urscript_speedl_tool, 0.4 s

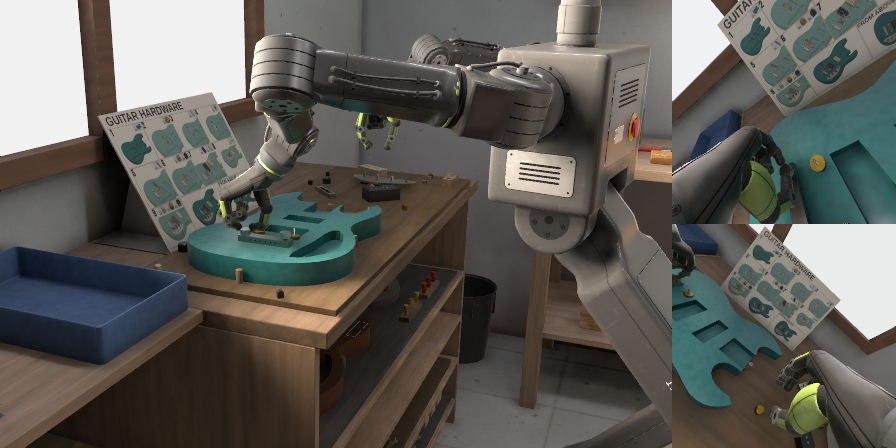R 97 311 1633, 0 100 0, -96 0 29, 27, tips 15 26 124, 24 68 125, 6 68 125, -10 40 66, -21 39 60. L -164 426 1332, 0 100 0, 97 0 -26, 5, tips 18 -32 106, 18 -61 108, 7 -44 68, -10 -41 60, -22 -40 54. Base. Camera 496, 0 29 96, 100 -1 0

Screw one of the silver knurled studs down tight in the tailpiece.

speedl(in_tool([0.001, 0.001, 0.000, 0.00, 0.00, 0.00]), a=5) # right
rq_move(182) # right
set_thumb([0.000, 0.000, 0.000]) # right
set_index([0.000, 0.000, 0.000]) # right
set_middle([0.000, 0.000, 0.000]) # right
set_ring([0.000, 0.000, 0.000]) # right
set_little([0.000, 0.000, 0.000]) # right
speedl(in_tool([0.000, -0.001, 0.001, -0.02, -0.02, 1.51]), a=5) # left
rq_move(255) # left
set_thumb([0.001, -0.007, -0.005]) # left
set_index([0.001, 0.004, -0.004]) # left
set_middle([0.000, -0.003, -0.008]) # left
set_ring([-0.001, -0.003, -0.007]) # left
set_little([-0.001, -0.002, -0.004]) # left
set_base([0.000, 0.000, 0.000])
